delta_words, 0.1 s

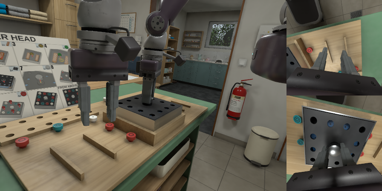R 30 158 515, -1 100 0, -27 0 -96, 35. L -75 135 293, 1 100 1, -87 1 -49, 39. Base. Camera 262, 3 28 96, 100 -9 0

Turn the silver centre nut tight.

R left 1 tipaway 0 close 6 L right 0 B500500500
